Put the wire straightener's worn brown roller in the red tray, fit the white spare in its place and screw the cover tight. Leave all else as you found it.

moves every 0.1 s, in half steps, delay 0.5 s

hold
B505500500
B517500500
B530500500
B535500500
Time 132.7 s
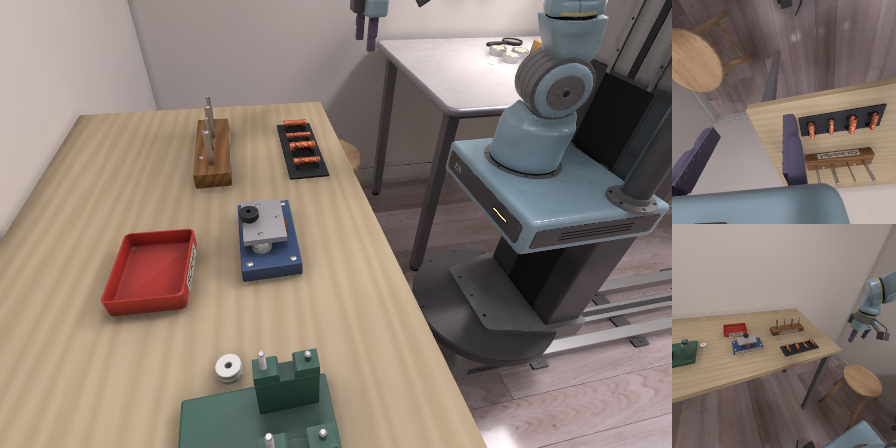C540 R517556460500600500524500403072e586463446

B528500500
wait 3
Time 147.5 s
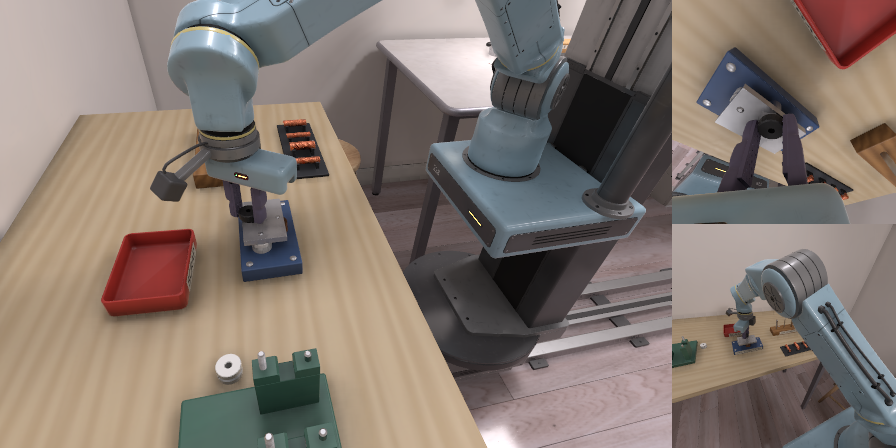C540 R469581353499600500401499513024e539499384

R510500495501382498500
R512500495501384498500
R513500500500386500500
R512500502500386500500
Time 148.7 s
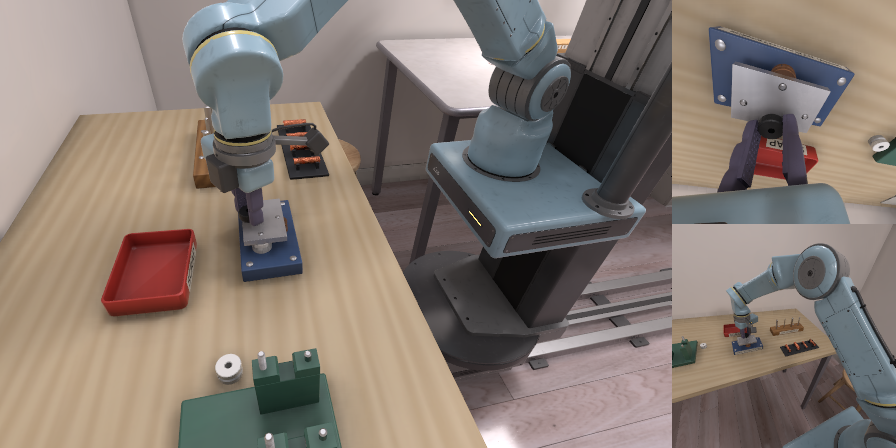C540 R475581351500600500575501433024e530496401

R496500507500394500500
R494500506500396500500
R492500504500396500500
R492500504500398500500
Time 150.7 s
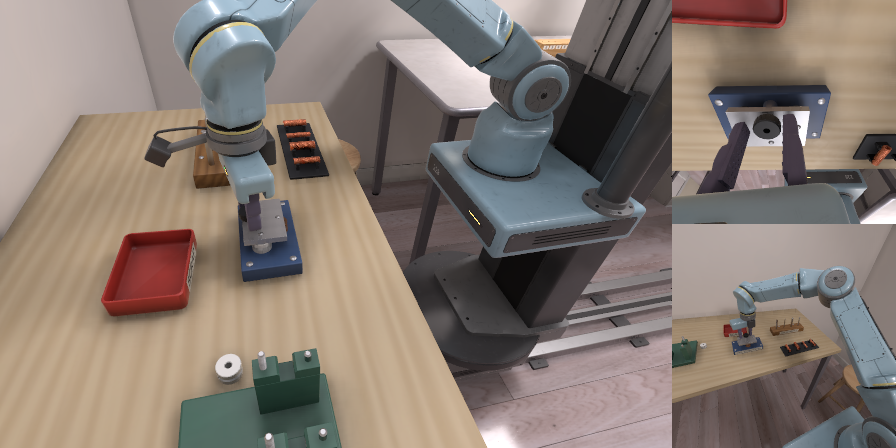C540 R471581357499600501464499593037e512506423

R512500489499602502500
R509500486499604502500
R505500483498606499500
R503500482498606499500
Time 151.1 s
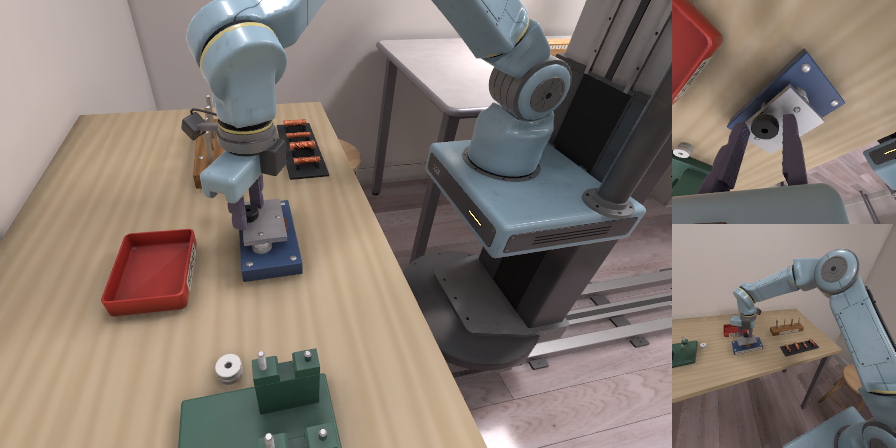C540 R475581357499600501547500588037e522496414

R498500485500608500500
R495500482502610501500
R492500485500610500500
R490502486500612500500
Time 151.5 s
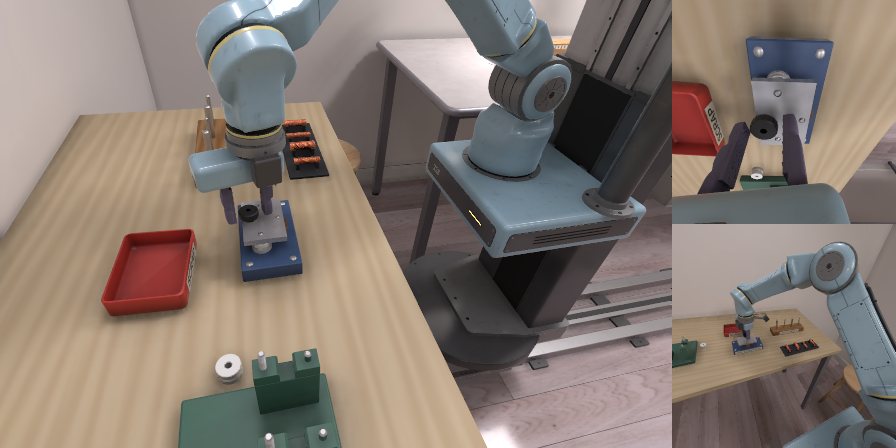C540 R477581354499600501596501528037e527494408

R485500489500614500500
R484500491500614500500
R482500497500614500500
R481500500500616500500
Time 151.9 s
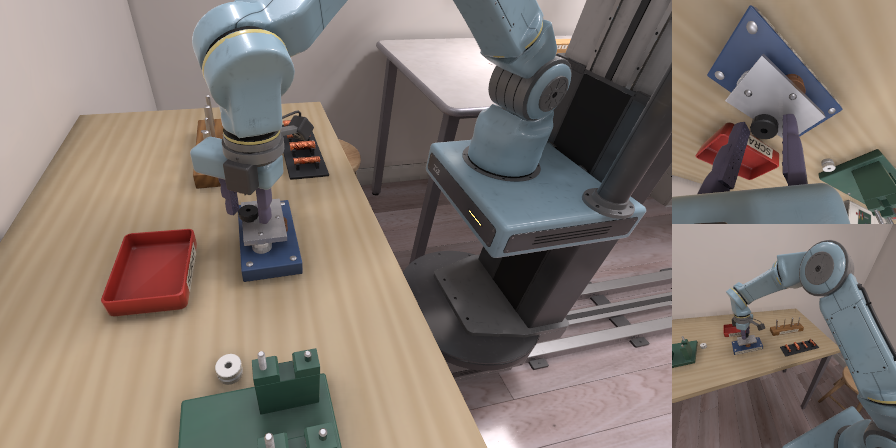C540 R477581351499600501591501458037e529495402

R482500503500618500500
R483498507500618500500
R486500512500618500500
R487502515500618500500
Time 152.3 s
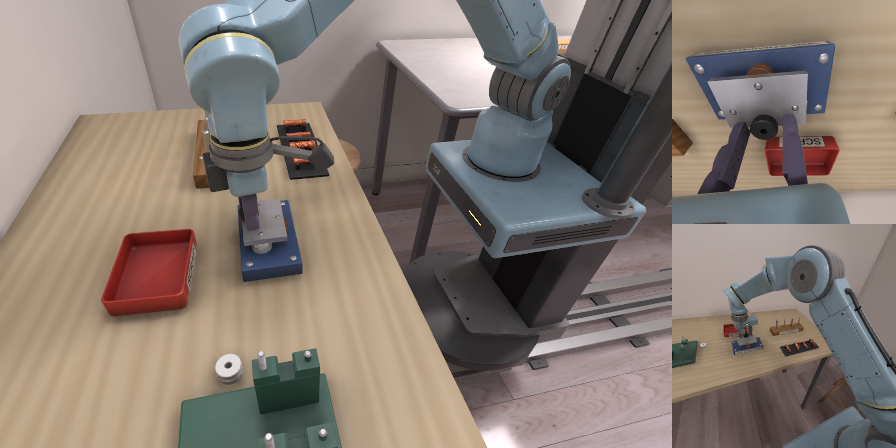C540 R474581348499600500526501403037e532497395

R491500516500616500500
R495500517500614500500
R500500519500616500500
R505500518500616500500
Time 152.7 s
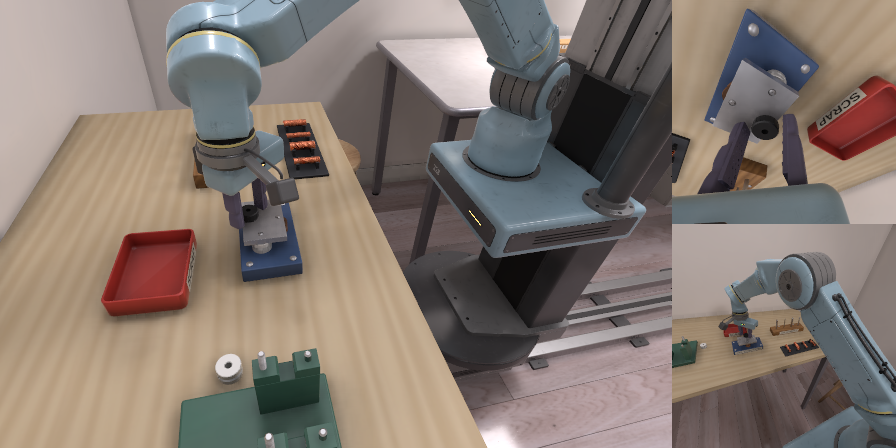C540 R470580349500600500441500419037e534499389

R507500517500618500500
R510500516500618500500
R515502511500616500500
R519500506502616501500
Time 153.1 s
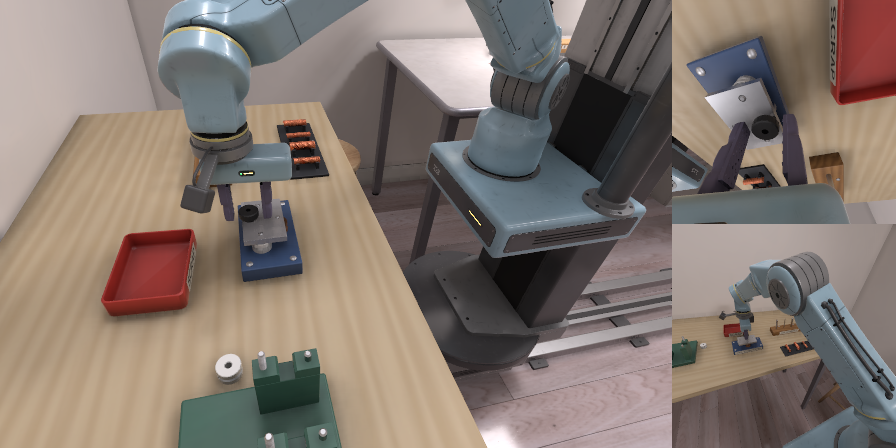C540 R468580353499600500400499506037e539500383

R515500500502590501500
R506500500500542500500
R499500502500510500500e499496504
hold
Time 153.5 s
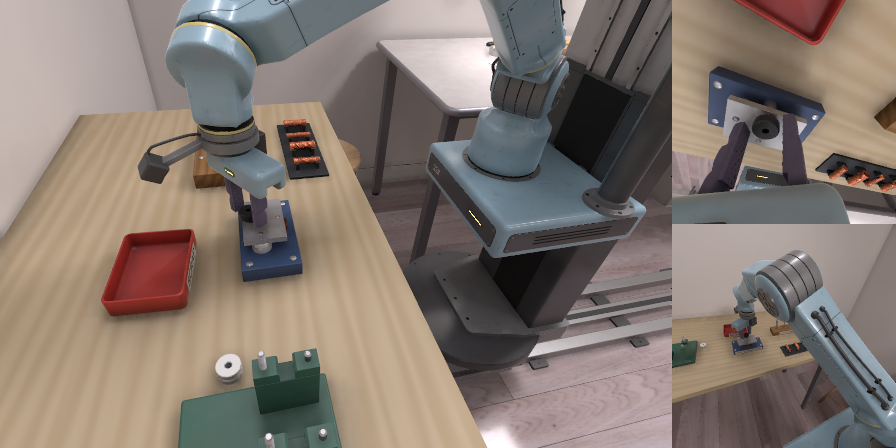C540 R470580357499600500442500582037e545501377

hold
hold
R501500496500500500479
R500502494500492500500e502508492
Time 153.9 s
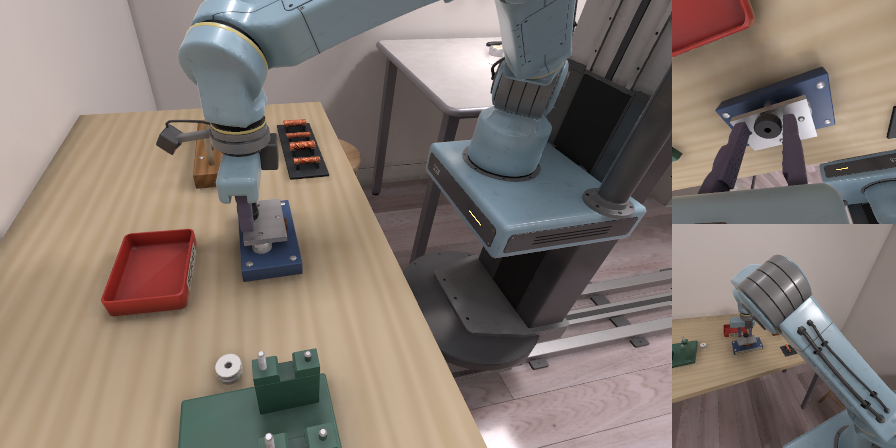C540 R472580357499600501491499600037e548503373

R496502492500450500500
R492500493500406500500
R490500493498386499500
R490500491498382499500
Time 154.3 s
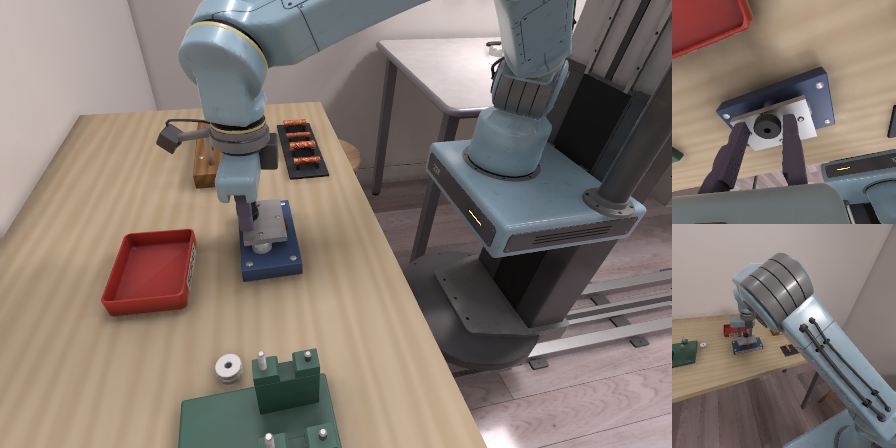C540 R472580357499600501491499600037e548502374

R493500489500380500500
R496500486500382500500
R498500487500384500500
R502500486500382500500
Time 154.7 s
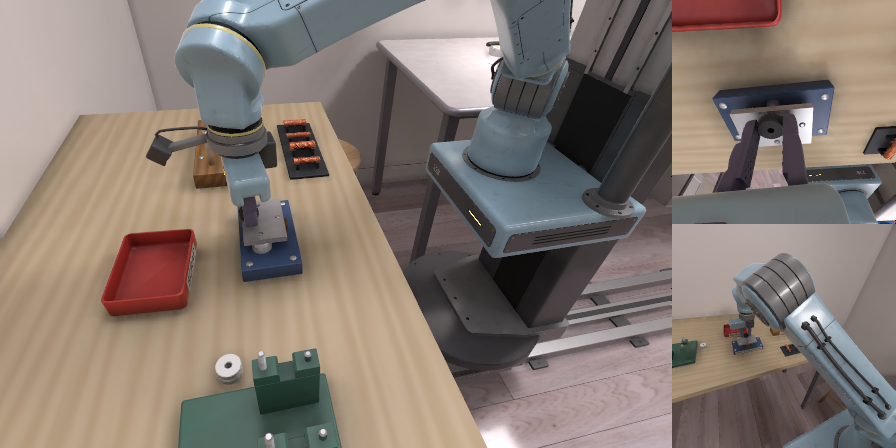C540 R471580356499600501455499589025e546502375

R504500487501382498500
R506500487501384498500
R510500488500382500500
R511500491500382500500
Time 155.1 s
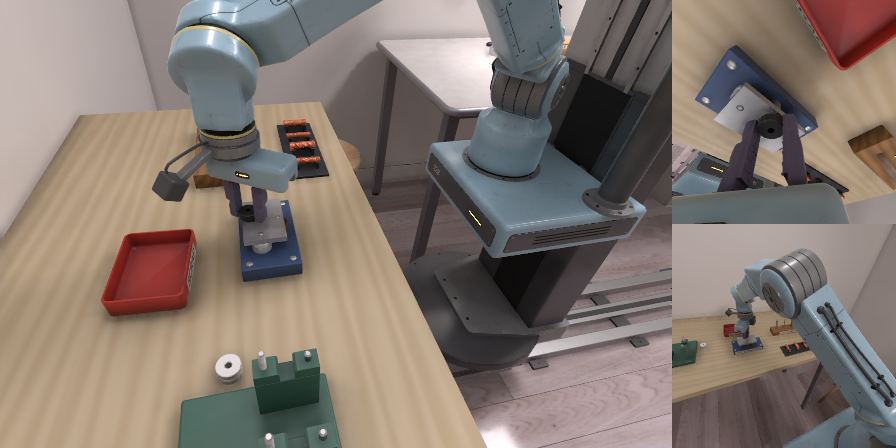C540 R469581354499600501402499521025e540499382

R513500493501382498500
R514500496501384498500
R513500498500388500500
R514500502500386500500
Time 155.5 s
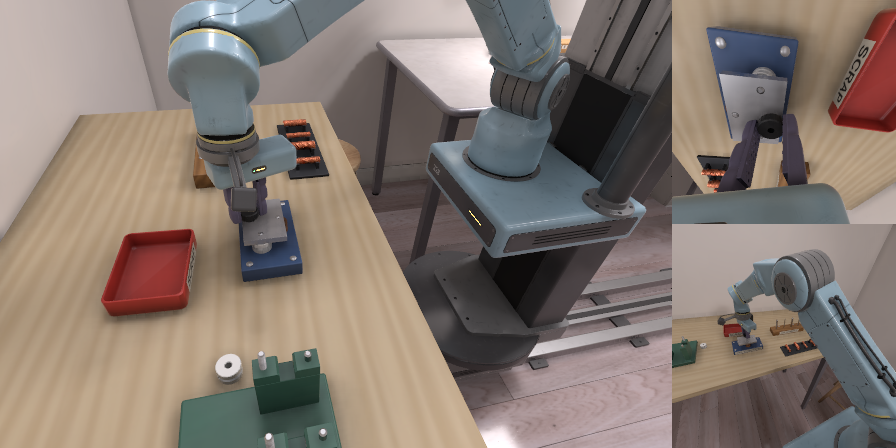C540 R470581351499600500430500428025e535498390

R513500504500386500500
R511500505502390501500
R510500507502388501500
R508498509500388500500
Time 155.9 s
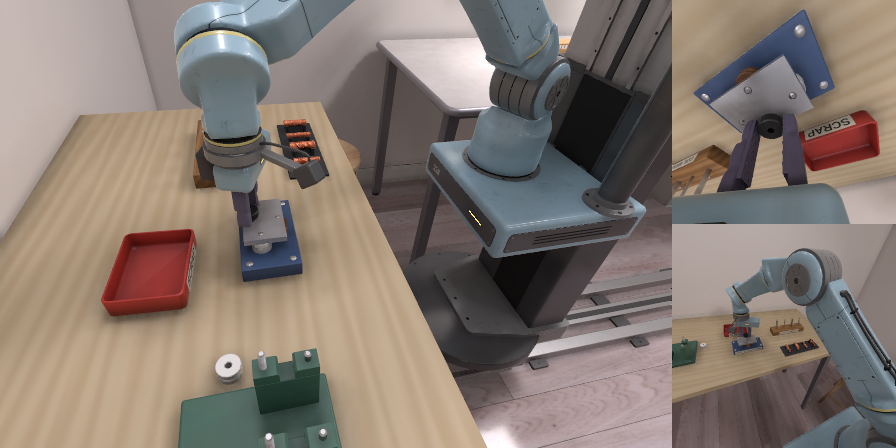C540 R473581350499600500512500401025e532496396

R505498510500390500500
R503498511500392500500
R499498510501394498500
R497496510501394498500
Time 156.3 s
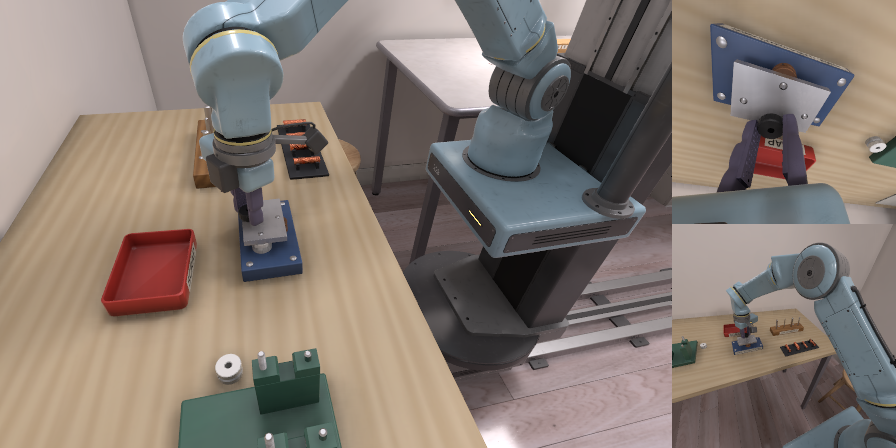C540 R475581351499600501576501435025e530495400

R495496509500392500500
R494496506500394500500
R492496504500398500500
R491496503500398500500
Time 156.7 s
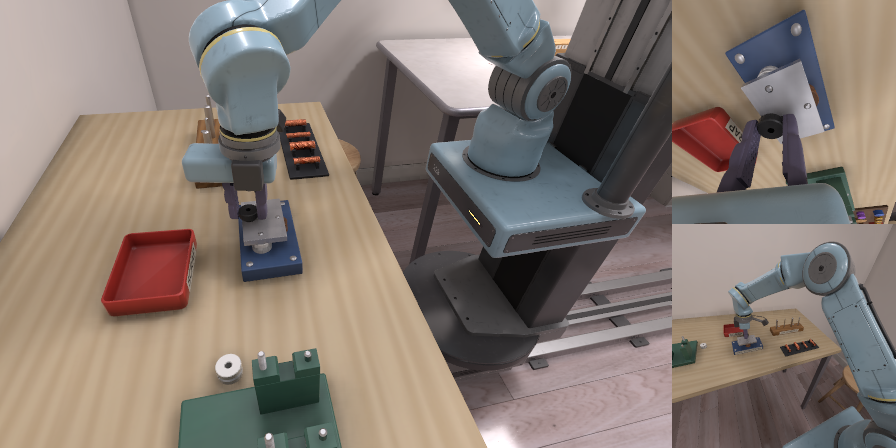C540 R475581353499600501599501514025e527495407

R491494501500398500500
R490494499501396498500e471524525
R490494497503398499500e456542539
R493494496500418500500e459542537
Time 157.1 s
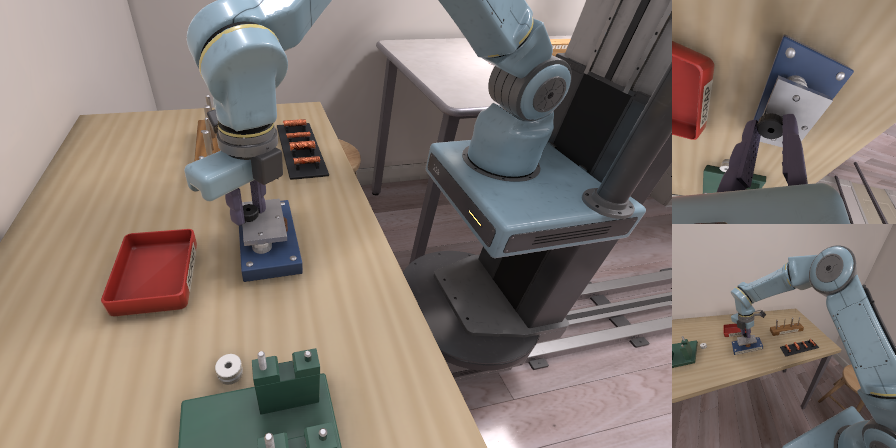C540 R474581355499600500550500587025e522497414

R497494497498458499500e479524521
hold
hold
hold
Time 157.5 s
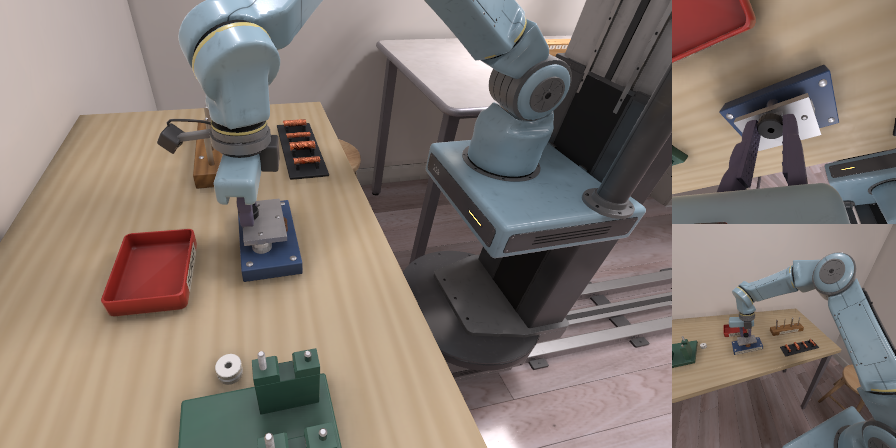C540 R472581356499600501484499599025e518500417

R499496502500500500512
R498498506500506500500
R503502509498542499500
R509506511498580499500e525468487
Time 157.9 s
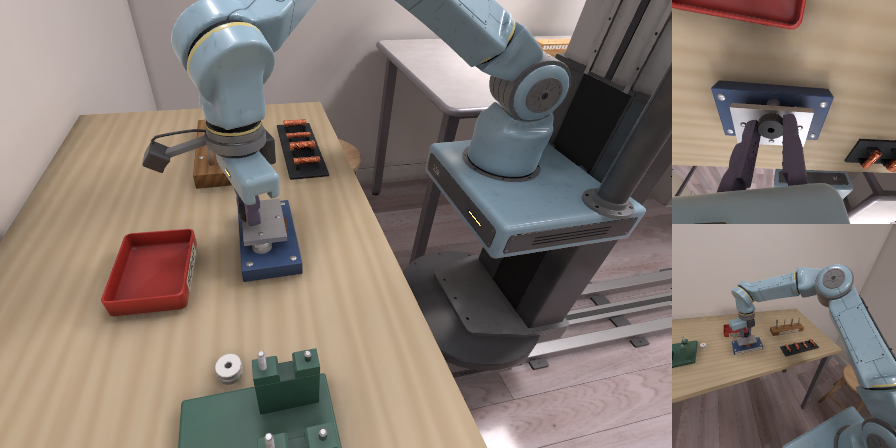C540 R471581355499600501448499586025e512506422

R515502507500596500500e545452464
R517498499500598500500e543460463
R515500498500600500500
R514500496499600502500
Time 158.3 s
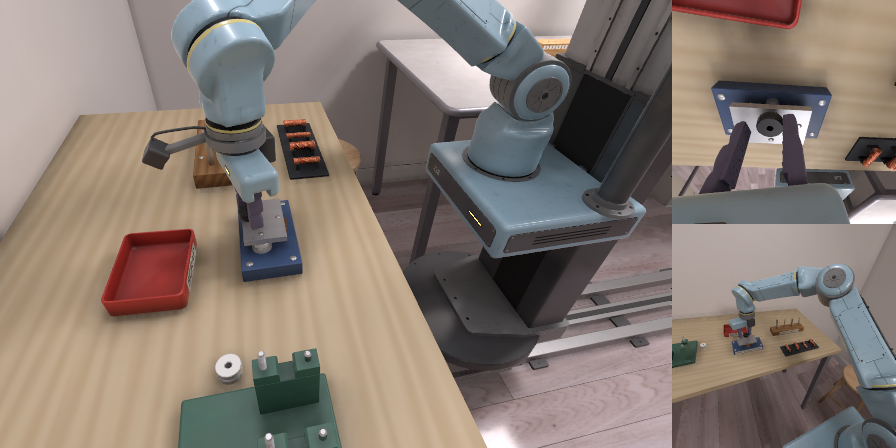C540 R471581356499600500460499592037e513505422

R515500492499602502500
R512500489500602500500
R510500487500602500500
R507500483500604500500
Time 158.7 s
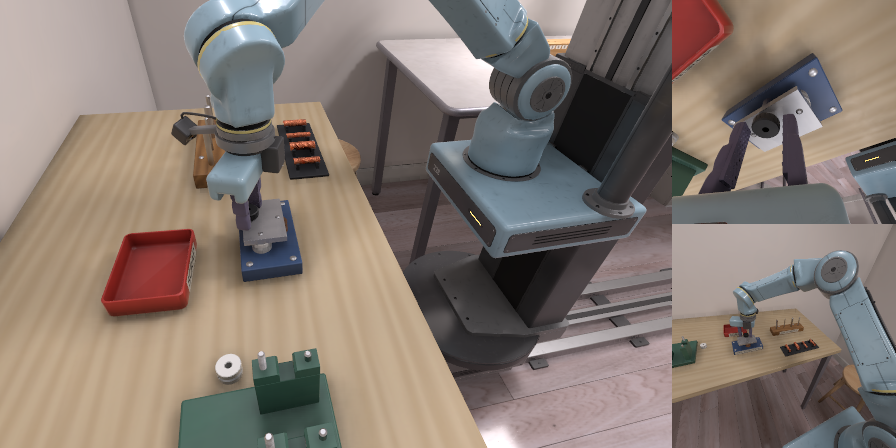C540 R474581357499600501523500597037e520498417

R505500485500604500500
R499500483500608500500
R497500482499608502500
R493500483499610502500
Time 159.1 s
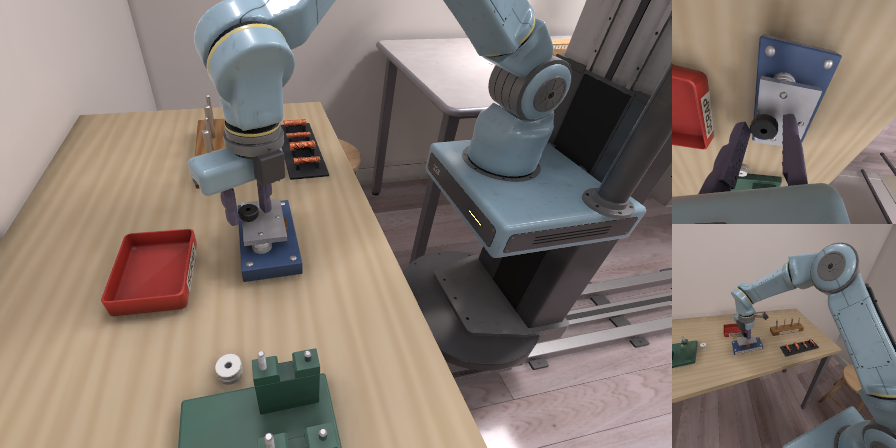C540 R477581355499600501585500553037e524495412

R490500486500610500500
R487500488500614500500
R484500491500614500500
R483500495500616500500
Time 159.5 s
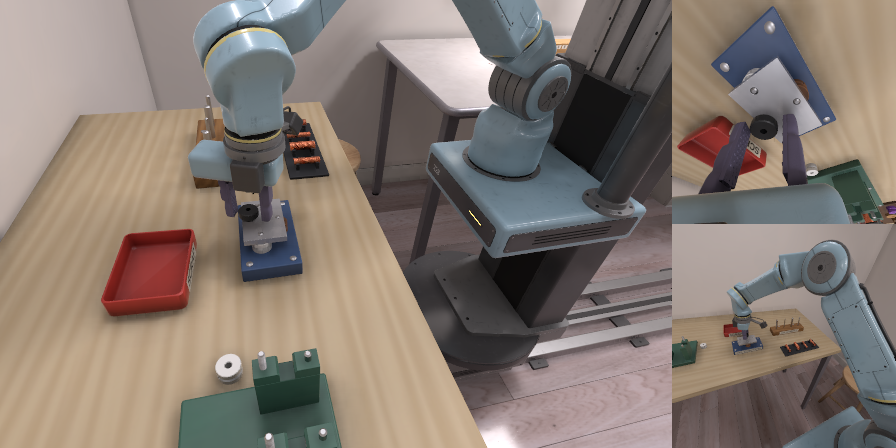C540 R477581352499600501597501475037e529494405

R482500498500618500500
R483500501500616500500
R481500507500616500500
R484500512500616500500
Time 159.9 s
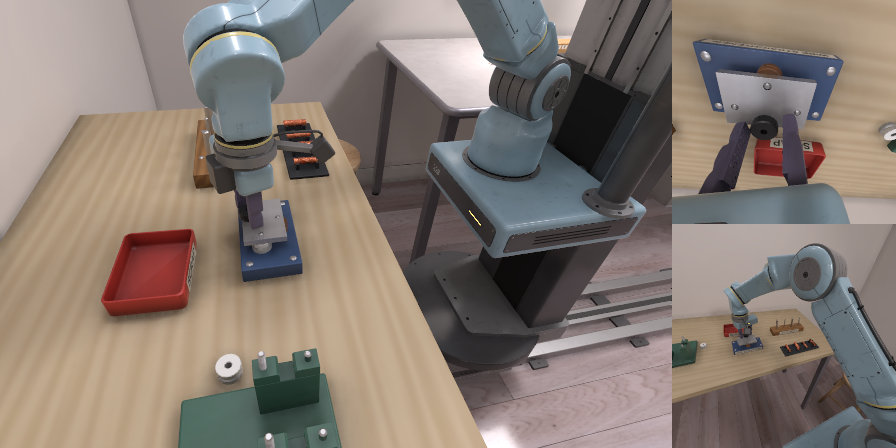C540 R475581349499600501545501410037e532496397

R488500513500616500500
R491500516500618500500
R495500517499618502500
R498500518499616502500
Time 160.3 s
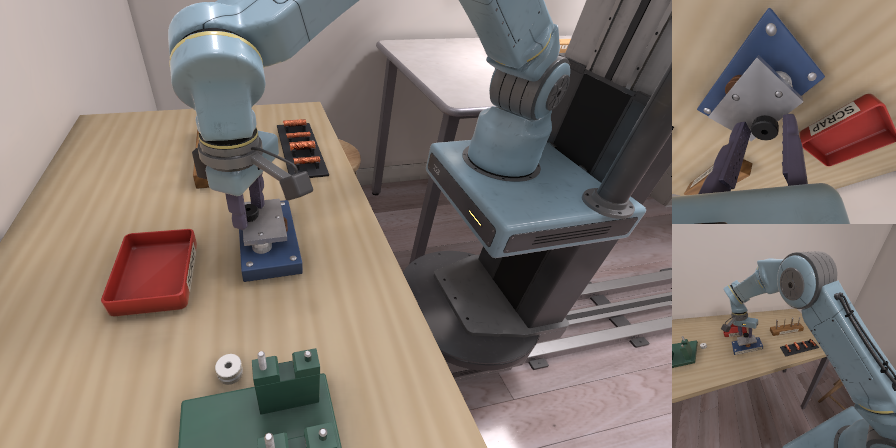C540 R471580348499600501458500409037e534498391

R503500518500616500500
R505502518500616500500
R510500516500616500500
R513500512500618500500
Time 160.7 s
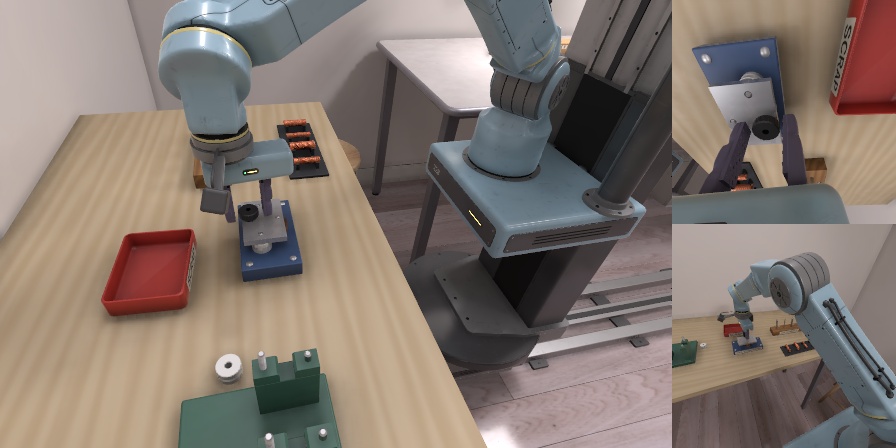C540 R468580352499600501403500476037e536500386

R517500507500616500500
R516502503500602500500
R508500500500556500500
R502500501500518500500
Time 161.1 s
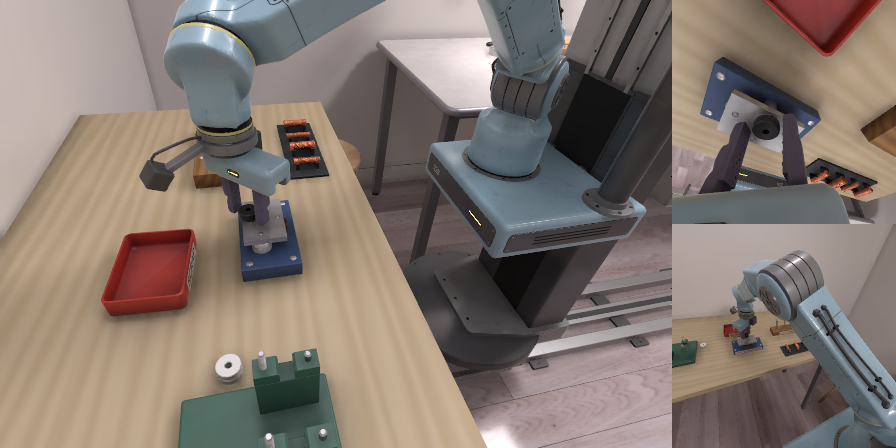C540 R469580356499600501421499561037e541501380

hold
hold
R501500496500498500479
R500500494500490500500
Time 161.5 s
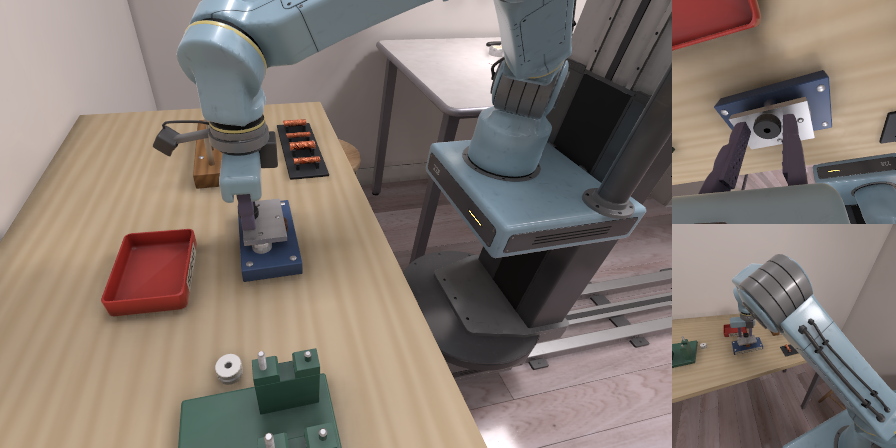C540 R472580357499600500488499599037e548503373

R496500492500450500500
R489500495500406500500
R490498493500386500500
R490498491499380502500
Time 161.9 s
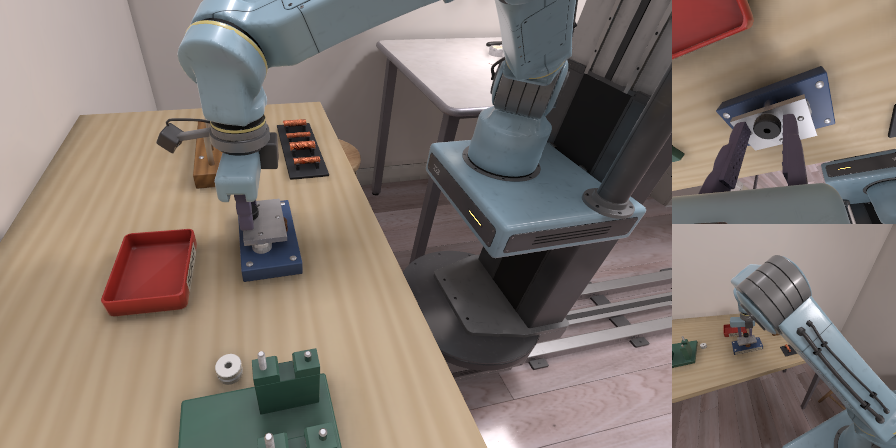C540 R472580357499600500491500600037e548503373

R493498487500382500500
R496498486500384500500
R498498485500384500500
R501498484500382500500
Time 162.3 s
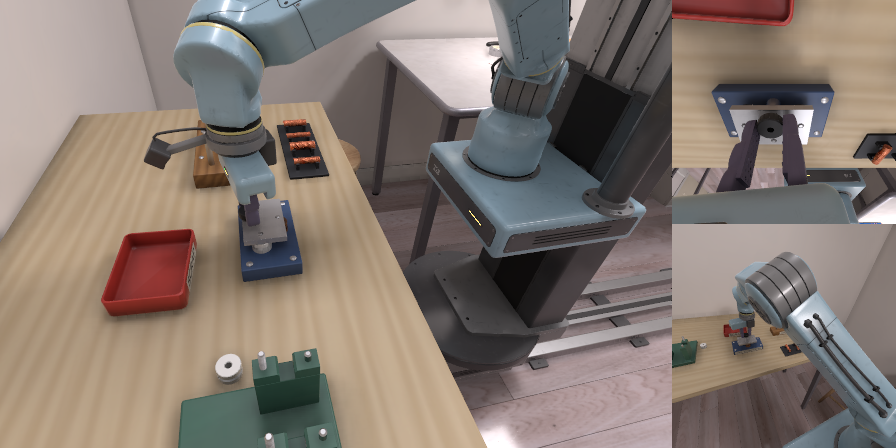C540 R471580356499600501446499584025e546502376

R505498485500382500500
R507498485500384500500
R510500488500382500500
R512500489501384498500
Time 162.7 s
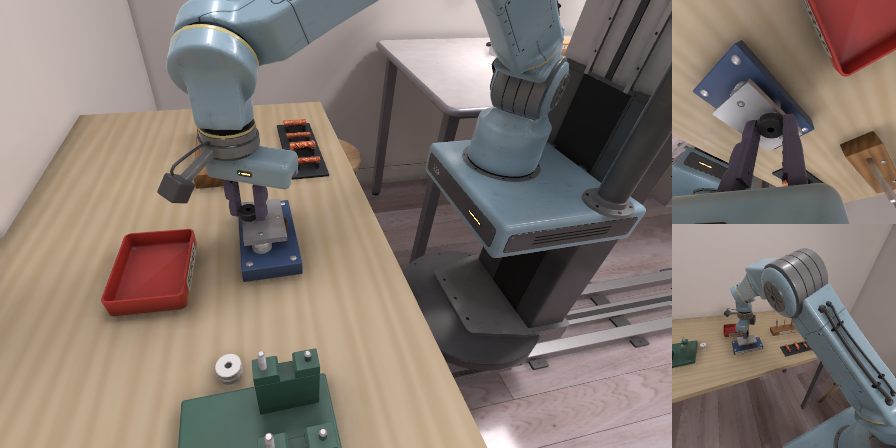C540 R469580353499600501401499510025e540499382

R515500492501384498500
R516500495501382498500
R515500498501382498500
R516500503501384498500
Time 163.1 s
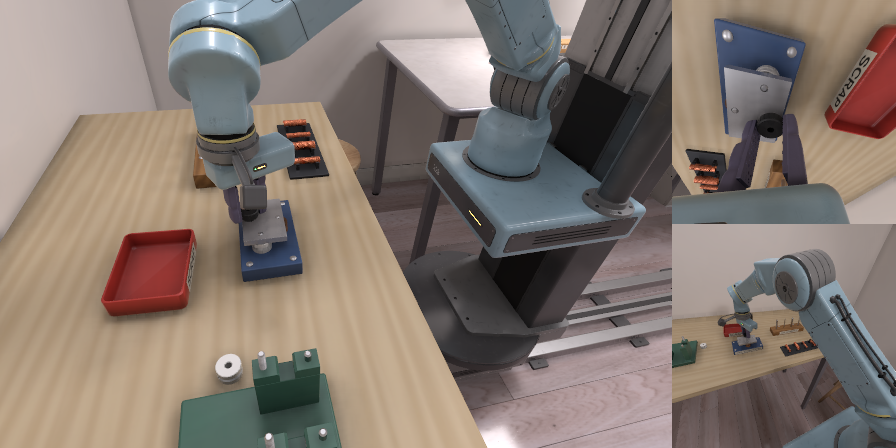C540 R470580351499600501430500429025e536498388

R515500505501386498500
R513500506501388498500
R510498509501388498500
R509498511502388501500e482498536
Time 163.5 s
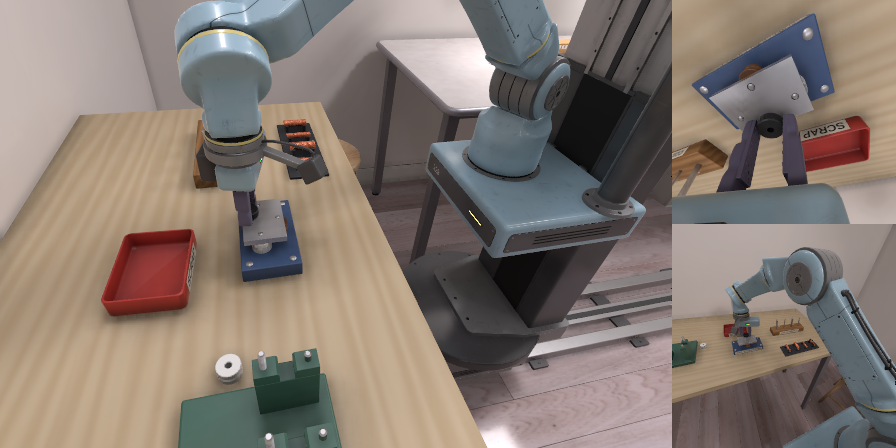C540 R473580350499600500511501401025e533497394

R505498512502390501500e480500536
R503498511500392500500e482500530
R501498511500394500500
R497496510500396500500
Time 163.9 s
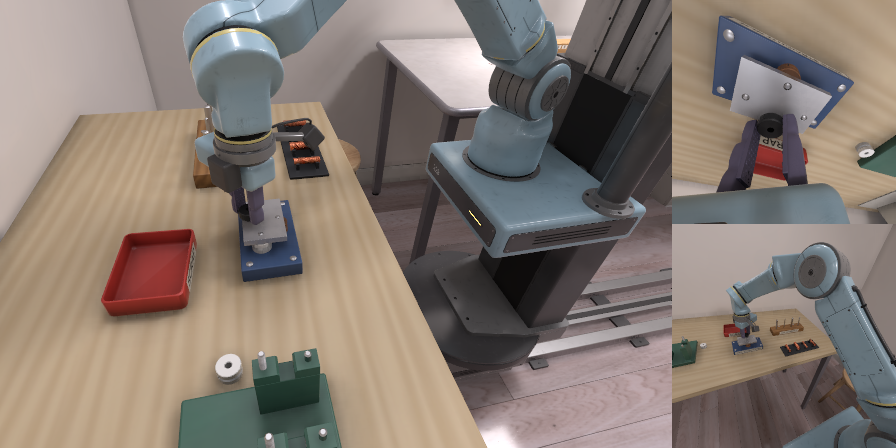C540 R475580351499600500588501453025e529495402

R495496509501394498500
R493496508500394500500
R492496506500398500500
R490500505503400499500
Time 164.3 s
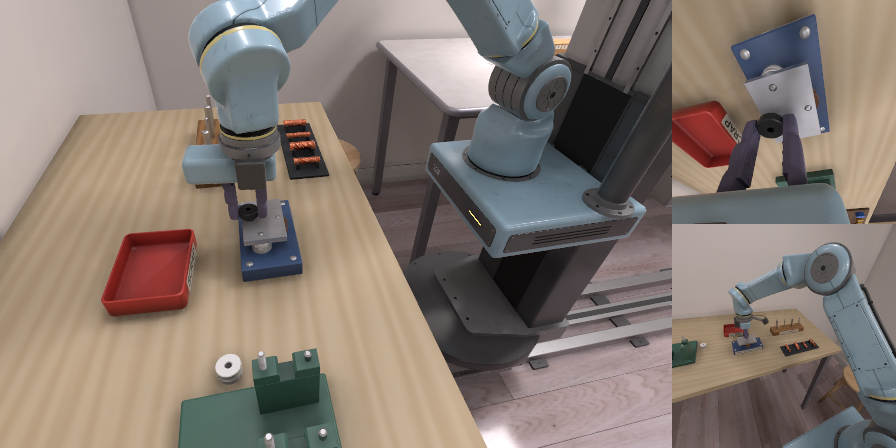C540 R475581354499600501594501533025e525495409

R489500503503400499500
R489500501500398500500e471526527
R488500498500398500500e453544542
R490500497501422498500e457544537
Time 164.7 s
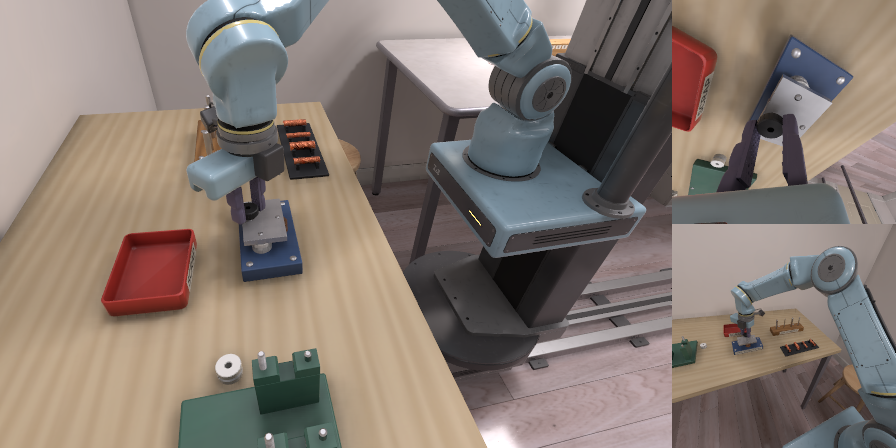C540 R474580355499600500550500587025e522496413

R494500498498464499500e480522517
R498500499500492500500
R500500500500500500500
hold
